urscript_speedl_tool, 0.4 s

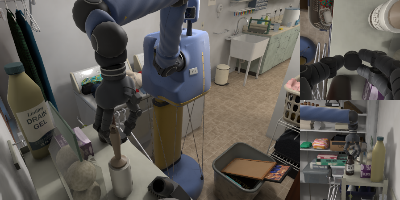R -94 376 453, 0 100 -1, -72 -1 -69, 21, tips 0 -21 175, 15 23 177, -15 23 178. Camera 477, -2 51 86, 100 3 0

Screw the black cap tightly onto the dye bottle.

speedl(in_tool([-0.066, -0.013, -0.195, 0.00, 0.00, 0.00]), a=5)
rq_move(244)
set_thumb([0.000, 0.000, 0.000])
set_index([0.000, 0.000, 0.000])
set_middle([0.000, 0.000, 0.000])
